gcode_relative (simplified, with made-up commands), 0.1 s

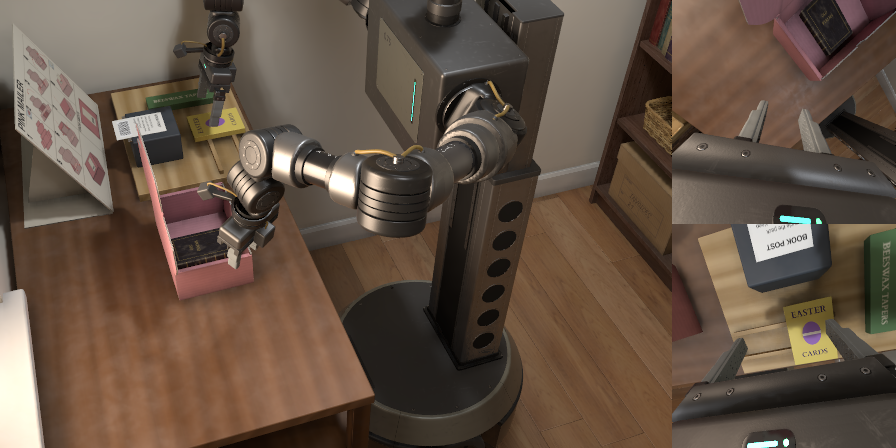R 456 -340 911, 25 0 -97, 0 -100 0, 110. L 518 218 982, 8 -26 -96, -82 -57 8, 44. Base. Camera 750 1309 2096, -26 -68 -69, -94 34 2

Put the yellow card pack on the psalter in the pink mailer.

T1 G91 G1 X-5.4 Y-11.2 Z-1.3
